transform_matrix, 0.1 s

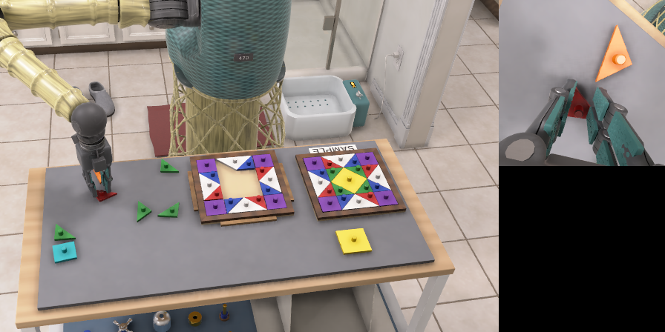R 539 -456 885, -1 0 -100, -31 95 0, 27. Base. Camera 1801 -341 2124, -71 17 -68, 18 98 6
matrix: -0.949 -0.315 -0.007 0.539 -0.315 0.949 -0.003 -0.456 0.008 0.000 -1.000 0.885; gripper: 0.027
base: 0.000 0.000 0.000

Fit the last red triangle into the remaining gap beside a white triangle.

matrix: -0.949 -0.316 -0.004 0.538 -0.316 0.949 -0.001 -0.455 0.004 0.000 -1.000 0.879
